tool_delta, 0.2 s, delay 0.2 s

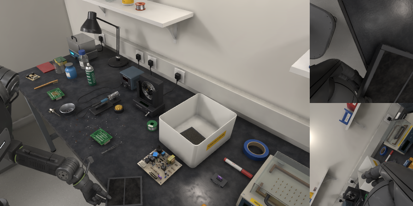R -99 445 168, -34 -14 93, 88 31 36, 81, tips 13 -10 103, 18 89 104, 3 90 105, -11 90 102, -24 88 86. L -197 850 443, 90 20 -39, 18 -98 -7, 7, tips 12 -29 105, 20 -48 106, 5 -49 105, -8 -34 55, -18 -33 50. Camera 858, -1 63 78, 100 1 0

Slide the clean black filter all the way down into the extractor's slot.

L506514496500500500493t502480492i498509496m499509496r500500496l501500497
